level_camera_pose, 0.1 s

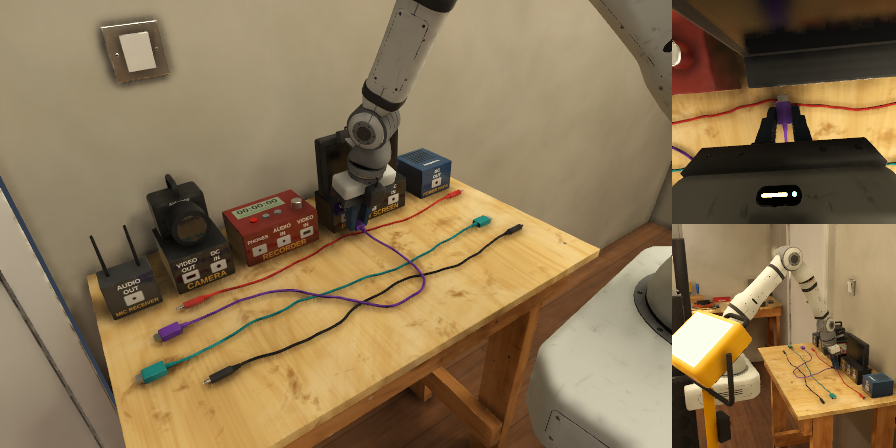R 15 460 735, -14 97 22, 84 0 54, 20. Base. Camera 500, -3 53 84, 100 6 0
R504615434486597522584500554020 B500500500

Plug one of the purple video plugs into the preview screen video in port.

R504615435486596523584500554000
